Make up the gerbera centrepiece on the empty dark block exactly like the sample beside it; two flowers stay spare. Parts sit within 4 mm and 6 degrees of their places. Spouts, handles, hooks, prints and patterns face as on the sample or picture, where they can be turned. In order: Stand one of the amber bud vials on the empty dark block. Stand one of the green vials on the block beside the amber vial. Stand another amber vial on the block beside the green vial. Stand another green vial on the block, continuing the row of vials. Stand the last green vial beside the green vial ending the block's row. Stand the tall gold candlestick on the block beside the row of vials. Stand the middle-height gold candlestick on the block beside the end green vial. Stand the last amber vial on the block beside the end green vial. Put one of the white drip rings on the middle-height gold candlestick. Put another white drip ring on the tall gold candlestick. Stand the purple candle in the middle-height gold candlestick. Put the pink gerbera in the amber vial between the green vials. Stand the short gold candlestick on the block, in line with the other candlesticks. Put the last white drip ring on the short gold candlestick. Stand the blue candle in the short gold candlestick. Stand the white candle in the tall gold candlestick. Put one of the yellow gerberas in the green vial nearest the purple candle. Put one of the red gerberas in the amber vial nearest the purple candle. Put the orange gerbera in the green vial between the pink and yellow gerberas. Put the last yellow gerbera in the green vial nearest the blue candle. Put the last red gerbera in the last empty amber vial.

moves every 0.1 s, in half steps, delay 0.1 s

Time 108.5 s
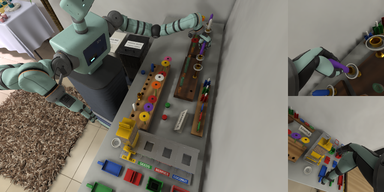C557 R436628318501600506584502446081t513490603i518589604m503590605e344597340 L590680459500600500406500535013t512476604i517449605m503450605e511669500

hold
L496502499497500496500
L496510499497500494500
L496514499497500494500t500487496i500511496m501503499
L498516498
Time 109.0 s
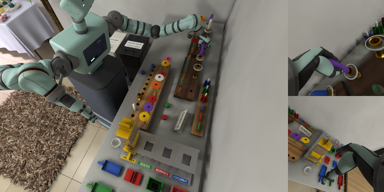C557 R436628318501600506584502446081t513490603i518589604m503590605e344597340 L589682458503600498407503535013t512476604i517449605m503450605e510672501

L498518500500500498500
L498518502
L498518502
L498522500
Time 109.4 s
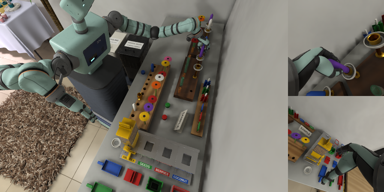C557 R436628318501600506584502446081t513490603i518589604m503590605e344597340 L589686458504600498407504535013t511476604i518449605m504450605e509674502

L498524500
L500524502t503487496
L500518502
hold
